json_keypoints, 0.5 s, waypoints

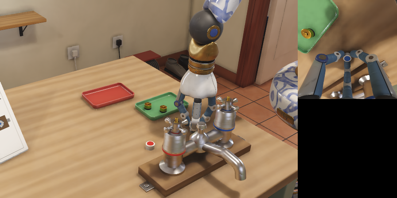R 463 -35 15, 0 0 -100, -44 90 0, 19, tips 0 -17 147, 15 8 147, -16 9 147. Camera 970 633 556, -42 -76 -50, -88 47 4
{"arm": {"points": [462.9, -34.8, 135.0, 471.9, -52.6, 15.1, 454.9, -17.5, 15.0], "thumb": [0.0, -17.4, 146.8], "index": [15.0, 8.2, 146.6], "middle": [-15.7, 8.9, 146.7]}}

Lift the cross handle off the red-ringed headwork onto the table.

{"arm": {"points": [465.1, -31.4, 165.0, 476.3, -52.9, 44.9, 455.1, -8.3, 45.1], "thumb": [0.0, -23.5, 146.7], "index": [20.4, 11.5, 146.5], "middle": [-20.9, 11.9, 146.7]}}
